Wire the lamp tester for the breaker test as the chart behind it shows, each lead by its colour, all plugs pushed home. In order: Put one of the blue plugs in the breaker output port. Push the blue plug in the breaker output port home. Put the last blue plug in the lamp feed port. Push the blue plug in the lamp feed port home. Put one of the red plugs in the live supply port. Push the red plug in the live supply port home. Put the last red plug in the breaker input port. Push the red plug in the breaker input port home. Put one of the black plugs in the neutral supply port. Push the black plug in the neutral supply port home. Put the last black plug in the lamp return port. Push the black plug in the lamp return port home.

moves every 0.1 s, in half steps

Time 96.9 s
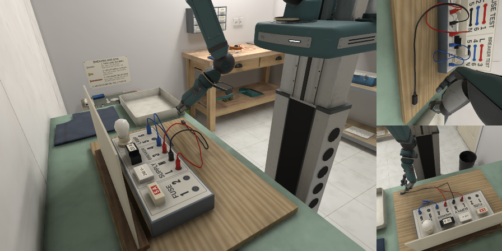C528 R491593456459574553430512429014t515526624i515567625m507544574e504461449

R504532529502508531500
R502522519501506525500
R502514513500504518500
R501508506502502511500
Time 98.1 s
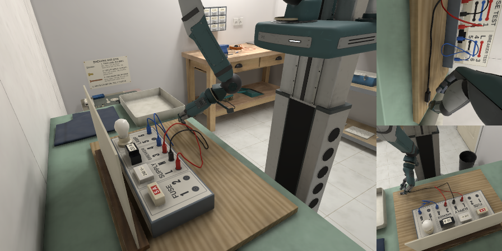C528 R491604460449566555427500432014t515526624i515567625m507544574e499486454

R500534500
R500522500
hold
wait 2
Rt501505500i500496500
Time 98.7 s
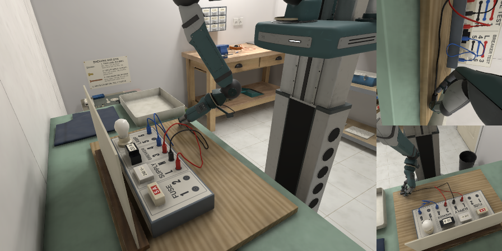C528 R491608460449566555427500432014t515526624i515567625m507544574e499491454

R500502500
Ri500495500
Rt501505500i501495500
Ri501494500
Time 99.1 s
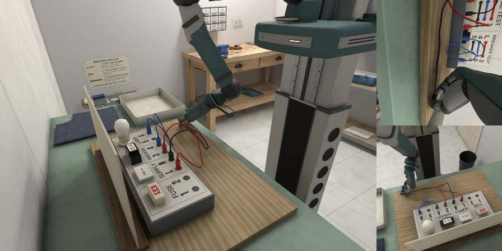C528 R491608460448565555427500432008t514530624i515564626m507544574e499491454

Rt501505500i501493500
R500502500t500505500i501492499
Rt500505500i501491499
Rt500505500i501491499
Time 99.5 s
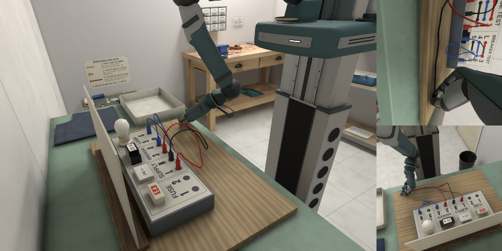C528 R491608460448565555427500432002t515535625i515561627m507544574e499491454

Rt501503499i501494498
Rt501508497i502488496m500500498
Rt502514494i503483493m500500497
Rt502516494i504481493m500500497
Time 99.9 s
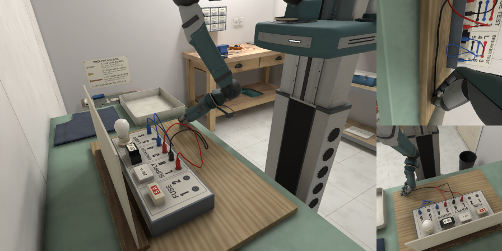C528 R491608460448565555427499432000t515537624i516559626m507544573e499491454

Rm500500497
Ri503481493m500500497
Rm500500497
Rm500500497
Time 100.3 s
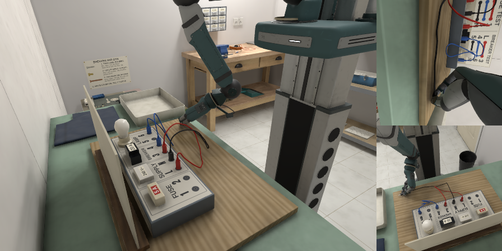C528 R491608460448565555427499432000t515537624i516559626m507544569e499491454

hold
Rm500500497
R500494502500502492500
R500482502497502483500m500500497
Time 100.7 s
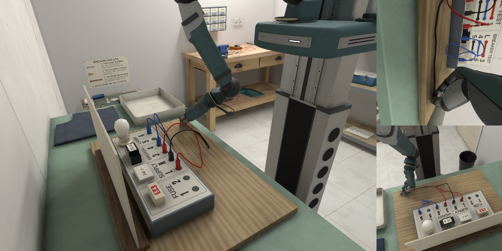C528 R491607460451568555426502432000t515537624i516558626m507544565e499489454

R496466501493504474500t502513496i503483494
R496452501490508466500t502509497i502488496m500501498
R496436501489510463500t502510497
R494422501488512465500t502513496i502487495
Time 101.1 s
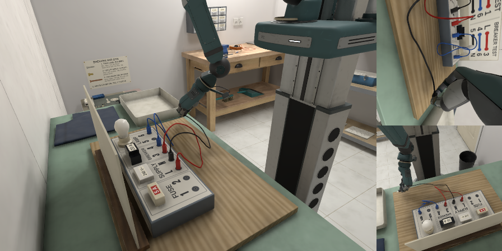C528 R491596460472581552425515436000t515536624i516558626m507545563e502465454

R493406495482518476500t502515495i502485494
R490394488478526490500t502516495i503484494
R484402477472532497500t502517494i503483494
R476416467467536502500
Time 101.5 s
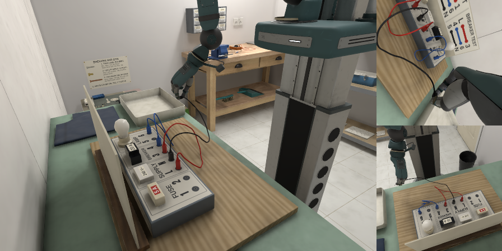C528 R489575455488591540414511450000t515536624i516557626m507545563e517437452

R473436460467536504500t502515495i502485494
R472450458466534506500t502510497i501490496m500500499
R472460456466532510500t502508498i501492497
R472468454465530512500t502510497i502490497
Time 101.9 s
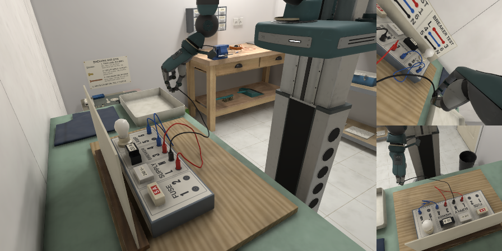C528 R483565445490598518404495472001t515536625i516558626m507545562e526427449

R474476454465530514500t502512496i502488496
R474480454462528515500t502513496i502487496
R475484452461528513500t502515495i502485495
R473488452459528510500t503516494i503484494
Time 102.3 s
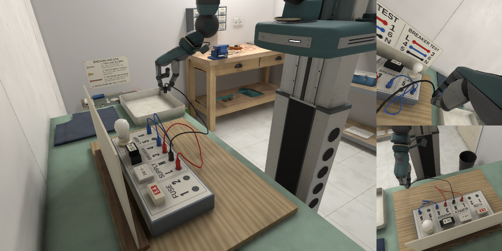C528 R477561434482598492402482497000t515536624i516557626m507545562e527427445

R471494452458526506500t502517494i503483494
R471500450459526500500
R469504449458526494500
R471510450460526488500
